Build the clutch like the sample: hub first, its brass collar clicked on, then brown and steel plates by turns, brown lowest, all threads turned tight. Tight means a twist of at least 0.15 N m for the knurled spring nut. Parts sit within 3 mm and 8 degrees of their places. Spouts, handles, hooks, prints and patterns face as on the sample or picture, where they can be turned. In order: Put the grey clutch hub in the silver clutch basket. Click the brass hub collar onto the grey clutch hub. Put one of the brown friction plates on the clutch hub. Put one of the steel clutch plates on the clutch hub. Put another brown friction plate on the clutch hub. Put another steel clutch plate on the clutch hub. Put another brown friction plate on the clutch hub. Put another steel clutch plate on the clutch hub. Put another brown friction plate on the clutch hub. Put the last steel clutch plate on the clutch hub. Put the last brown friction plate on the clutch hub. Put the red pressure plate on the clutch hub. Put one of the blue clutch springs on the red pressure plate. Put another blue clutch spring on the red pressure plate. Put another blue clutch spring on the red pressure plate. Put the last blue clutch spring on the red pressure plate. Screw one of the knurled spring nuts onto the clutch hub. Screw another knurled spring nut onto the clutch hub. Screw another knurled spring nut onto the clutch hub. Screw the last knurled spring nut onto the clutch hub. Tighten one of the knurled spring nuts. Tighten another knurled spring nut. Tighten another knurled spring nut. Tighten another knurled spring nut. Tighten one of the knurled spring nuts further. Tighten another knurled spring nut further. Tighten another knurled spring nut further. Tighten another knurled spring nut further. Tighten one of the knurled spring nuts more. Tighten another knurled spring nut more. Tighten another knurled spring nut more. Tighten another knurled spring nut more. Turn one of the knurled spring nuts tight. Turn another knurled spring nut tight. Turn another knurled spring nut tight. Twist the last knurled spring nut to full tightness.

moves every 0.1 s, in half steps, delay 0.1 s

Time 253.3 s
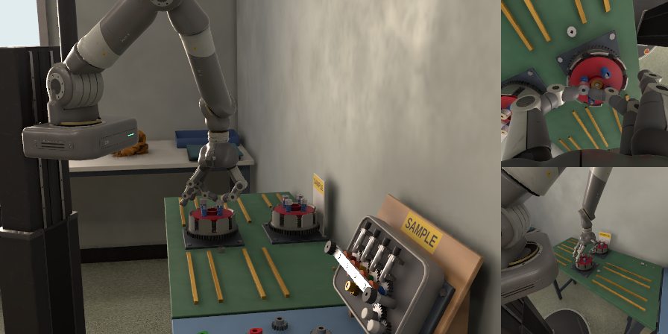C513 R476618666500600500404500529014t500479658i530601674m500517660r470600674e448471612

R500506500
R500504500
hold
hold
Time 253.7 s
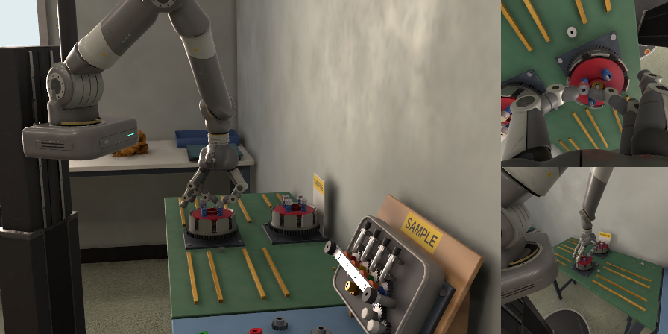C513 R477619666500600500404500529014t500479658i530601674m500516660r470600674e449472612

R500502500500524500500
R500502500500552500500
R500502500500574500500
R502502500500588500500e501498510
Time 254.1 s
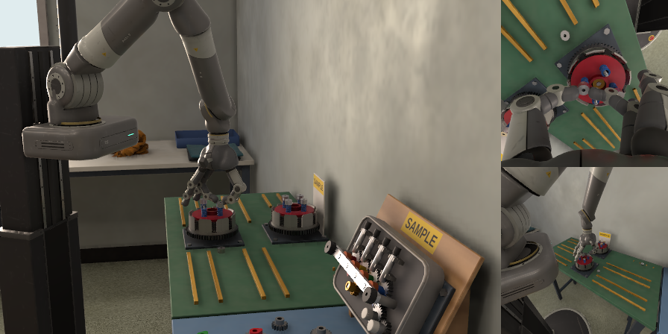C513 R477619666500600500415500553014t500479658i530601674m500516660r470600674e449471613

R502502500500594500500
R502502500500596500500
R502502500500596502500
R502502500502596500500e501496510
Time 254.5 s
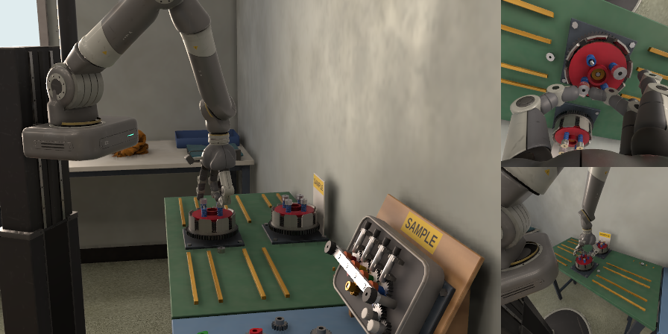C513 R477619666500600500471500596014t500479658i530601674m500517660r470600674e449469616

R502502500500596500500
R502502500500596500500
R500502500500596500500
R500502498502596500500
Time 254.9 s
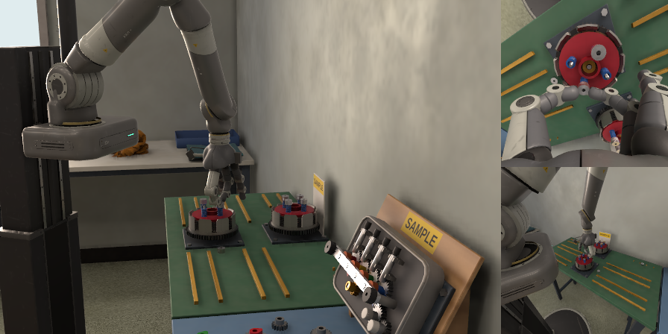C513 R477619666500600500543500590014t500479658i530601674m500516660r470600674e449468619

R500502498502596500500e499494516
R500502498500596500500
R500502498500594500500
R500502498500594500500
